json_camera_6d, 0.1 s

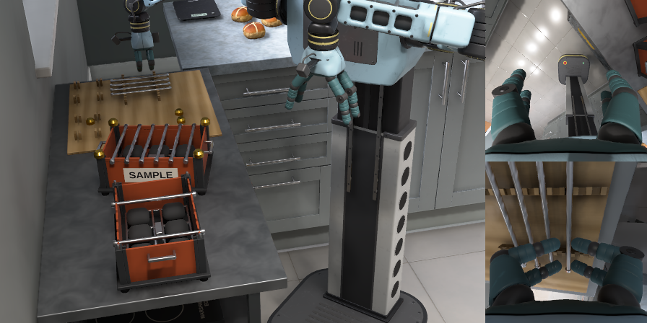R -304 -282 2272, 7 91 41, -19 -39 90, 12, tips 19 -14 109, 19 14 109, -19 14 109, -19 -14 109. L 161 -110 1461, 4 86 52, -83 -26 50, 112, tips 19 66 131, 19 -66 131, -19 -66 131, -19 66 131. Base. Camera 960, -4 -86 -51
{"right": {"position": [-0.304, -0.282, 2.272], "rotation": [-0.980, 0.137, -0.143, -0.186, -0.388, 0.903], "gripper": 0.012, "thumb": [0.019, -0.014, 0.109], "index": [0.019, 0.014, 0.109], "middle": [-0.019, 0.014, 0.109], "ring": [-0.019, -0.014, 0.109]}, "left": {"position": [0.161, -0.110, 1.461], "rotation": [-0.563, 0.446, -0.696, -0.825, -0.263, 0.500], "gripper": 0.112, "thumb": [0.019, 0.066, 0.131], "index": [0.019, -0.066, 0.131], "middle": [-0.019, -0.066, 0.131], "ring": [-0.019, 0.066, 0.131]}, "base": [0.000, 0.000, 0.000]}

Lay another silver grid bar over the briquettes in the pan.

{"right": {"position": [-0.307, -0.277, 2.273], "rotation": [-0.980, 0.137, -0.143, -0.185, -0.388, 0.903], "gripper": 0.012, "thumb": [0.019, -0.015, 0.109], "index": [0.019, 0.014, 0.109], "middle": [-0.019, 0.014, 0.109], "ring": [-0.019, -0.013, 0.108]}, "left": {"position": [0.161, -0.110, 1.461], "rotation": [-0.563, 0.447, -0.695, -0.825, -0.264, 0.499], "gripper": 0.112, "thumb": [0.019, 0.066, 0.131], "index": [0.019, -0.066, 0.131], "middle": [-0.019, -0.066, 0.131], "ring": [-0.019, 0.066, 0.131]}, "base": [0.000, 0.000, 0.000]}
